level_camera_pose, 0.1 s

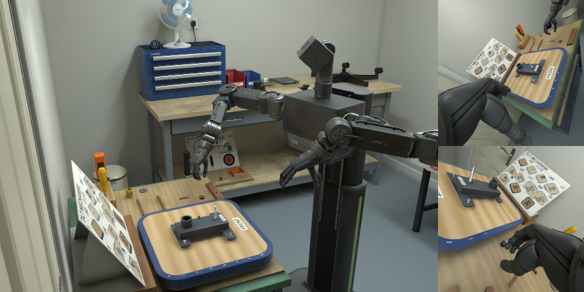R -84 747 1559, 6 100 -7, -69 -1 -72, 20, tips 13 23 105, 20 55 105, 6 56 105, -8 33 56, -18 33 50. L 235 559 1105, 0 100 0, 99 0 -14, 81, tips 13 10 103, 18 -89 104, 3 -90 105, -11 -90 102, -24 -88 86. Base. Camera 890, 0 36 93, 100 1 0
R479687640506600493431499428020t500500500i500500500m500500500r500500500l500500500 L559640526500600500599500486081t500500500i500500500m500500500r500500500l500500500 B500500500

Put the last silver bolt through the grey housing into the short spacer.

R482693657503600496434499425020i500499500
